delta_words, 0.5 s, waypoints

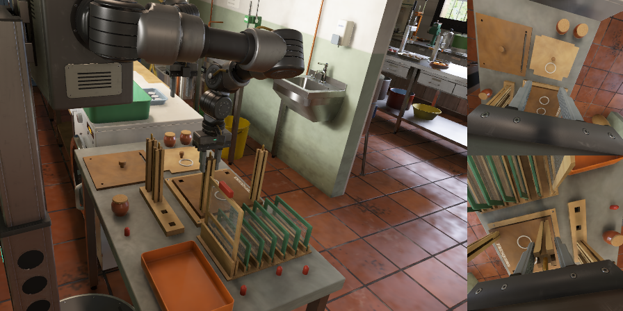R -7 569 1040, 0 100 -1, -86 0 -51, 37. L -150 455 1392, 0 100 -1, 87 0 50, 52. Base. Camera 762, 6 45 89, 99 -12 0

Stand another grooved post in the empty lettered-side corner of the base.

R left 1 up 28 tipaway 0 open 5 L left 6 down 2 near 26 tipaway 0 B500500500
